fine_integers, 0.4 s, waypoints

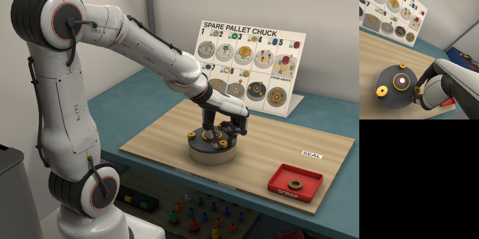R 521 -90 88, -1 0 -100, 86 -51 0, 10, tips 21 44 176, 22 88 178, 9 62 105, -15 57 94, -30 55 84. Base. Camera -450 -595 776, 72 49 -49, 53 -85 -6
52120,-8984,8824,-27322,-15490,125,968,2108,4398,17636,2212,8758,17776,914,6234,10509,-1460,5710,9367,-3002,5550,8432,0,0,0

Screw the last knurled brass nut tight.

52132,-9017,8818,-28281,-13689,35,0,2212,5163,17433,2314,8053,17580,923,6244,9711,-1439,5778,8653,-2917,5715,7782,0,-3,-1
